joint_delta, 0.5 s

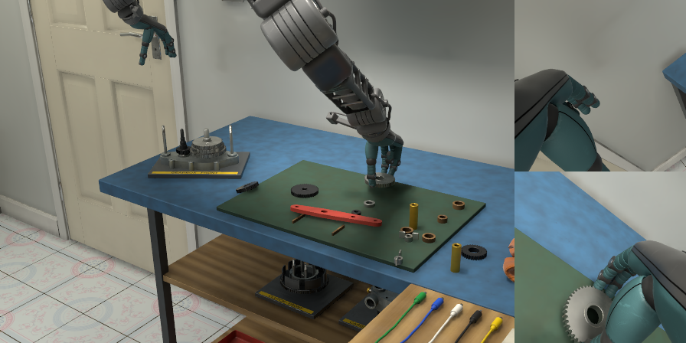R joints 0 49 -42 86 26 -21 24, 420 -325 845, 0 0 -100, 96 29 0, 60, tips 15 7 125, 24 82 125, 7 82 125, -10 41 57. L joints -9 104 -56 120 -26 -29 130, 299 491 1012, 1 0 -100, -99 -17 -1, 96, tips 15 12 123, 21 -106 124, 4 -106 125, -13 -107 122. Torso joints 604. Base. Camera -648 -1366 1473, 53 76 -38, 81 -59 -5

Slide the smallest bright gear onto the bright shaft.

R409487531724369355543485t502528497i498483498m500490498r500500500 L500500500500500500499500 B500500500
